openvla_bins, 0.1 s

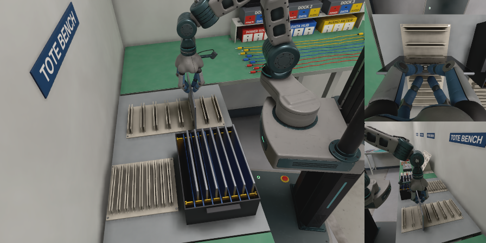R 34 -146 1042, 7 70 71, -62 58 -52, 23, tips 0 -21 158, 21 0 157, 0 21 157, -21 0 157. Base. Camera 795, -7 -71 -70

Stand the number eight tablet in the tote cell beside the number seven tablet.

128 128 128 128 128 128 36 128 128 128 128 128 128 128 128 128 128 128 128 128 128 128
